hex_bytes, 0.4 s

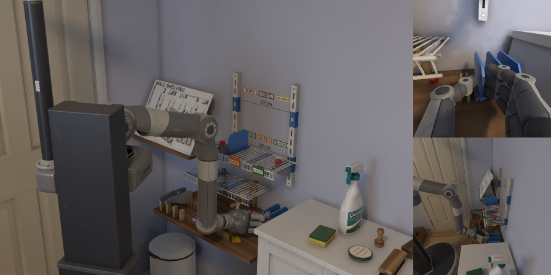R 230 1064 1937, 84 20 50, 51 -1 -86, 15, tips 0 -20 176, 30 18 178, 0 18 179, -30 18 178. Base. Camera 1131, 0 34 94, 100 0 0

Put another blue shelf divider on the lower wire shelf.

800800800800800800FFF8008388018007B98018007AA7FE8007AE802800800800
